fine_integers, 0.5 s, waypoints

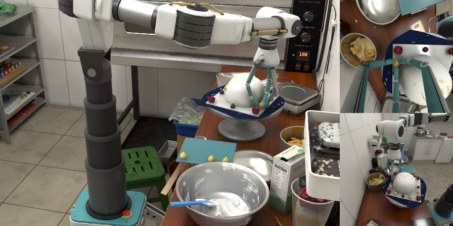R 600 -69 955, -1 0 -100, -60 80 0, 17, tips 0 -16 199, 12 7 200, -13 7 199. Base. Camera 475 -1476 1628, -12 88 -46, 99 13 -1
60004,-6889,95456,9843,-29760,32,1718,0,-1596,19932,1188,688,19977,-1341,735,19908,0,0,0

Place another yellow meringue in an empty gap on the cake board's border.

59906,-6794,94732,9865,-29795,24,267,0,-1496,19832,988,487,19878,-1140,634,19808,8,-13,1
